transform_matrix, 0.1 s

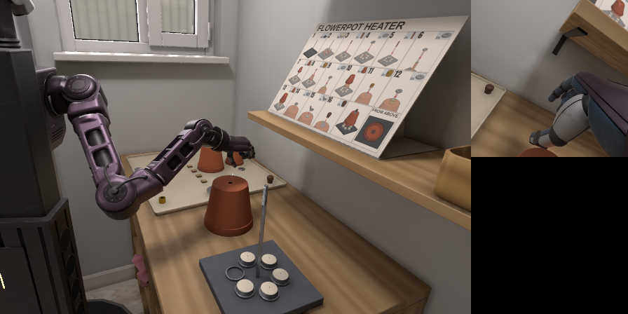R 83 -610 974, 30 -33 -90, 18 -90 39, 35, tips 12 7 105, 12 72 105, 5 37 62, -8 34 55, -18 33 50. Base. Camera -762 -467 1319, 92 -13 -37, -12 -99 5
matrix: 0.937 0.181 0.297 0.083 0.280 -0.901 -0.332 -0.610 0.208 0.394 -0.895 0.974; gripper: 0.035; thumb: 0.012 0.007 0.105; index: 0.012 0.072 0.105; middle: 0.005 0.037 0.062; ring: -0.008 0.034 0.055; little: -0.018 0.033 0.050
base: 0.000 0.000 0.000

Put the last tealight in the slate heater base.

matrix: 0.901 0.324 0.289 0.136 0.410 -0.852 -0.324 -0.589 0.141 0.410 -0.901 0.967; index: 0.012 0.071 0.105; little: -0.017 0.033 0.050
